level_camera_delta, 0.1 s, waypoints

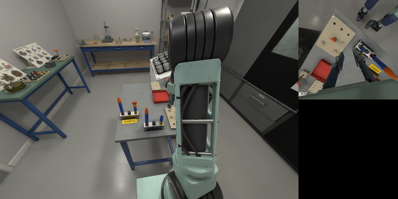R 151 489 502, 0 100 -1, -51 -1 -86, 36. Base. Camera 663, 0 67 75, 100 0 0

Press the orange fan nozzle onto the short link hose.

R540526514501466500500 B500500500
